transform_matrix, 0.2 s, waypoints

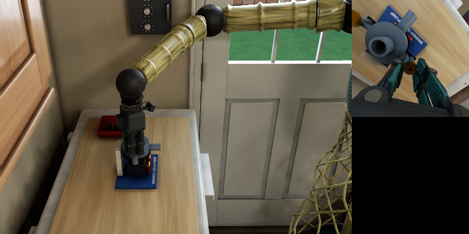R 905 -142 1011, 1 0 -100, -11 99 -1, 23. Base. Camera 1138 869 1738, -30 -81 -51, -94 35 0
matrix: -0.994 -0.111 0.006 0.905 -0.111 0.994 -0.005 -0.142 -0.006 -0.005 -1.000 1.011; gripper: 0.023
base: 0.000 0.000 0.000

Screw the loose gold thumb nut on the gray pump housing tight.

matrix: -0.944 0.329 0.002 0.905 0.329 0.944 0.003 -0.142 -0.001 0.004 -1.000 1.012; gripper: 0.018
